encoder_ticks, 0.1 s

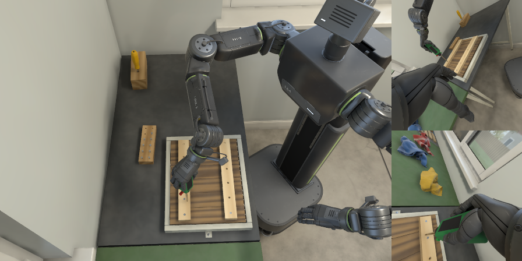R joints 99 15 -107 85 59 -58 70, 613 23 1007, 8 -3 -100, 97 24 7, 38, tips 12 3 104, 20 52 108, 3 55 108, -13 56 104, -28 44 92. L joints 116 108 -112 128 109 -68 -42, 333 342 1017, 0 0 -100, -50 87 0, 81, tips 13 10 103, 18 -89 104, 3 -90 105, -11 -90 102, -24 -88 86. Torso joints 746. Base. Camera 808 406 1993, -28 -46 -84, -85 53 0
3170,2216,832,3018,2721,1385,2839,38,12,3,104,20,52,108,3,55,108,-13,56,104,-28,44,92,3363,3281,769,3508,3291,1279,1566,81,13,10,103,18,-89,104,3,-90,105,-11,-90,102,-24,-88,86,746,0,0,2048

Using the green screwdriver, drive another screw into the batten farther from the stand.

3195,2290,839,3077,2739,1384,2817,22,7,21,102,17,41,105,3,49,107,-12,50,102,-24,44,93,3363,3281,768,3510,3289,1280,1568,81,13,10,103,18,-89,104,3,-90,105,-11,-90,102,-24,-88,86,746,0,0,2048
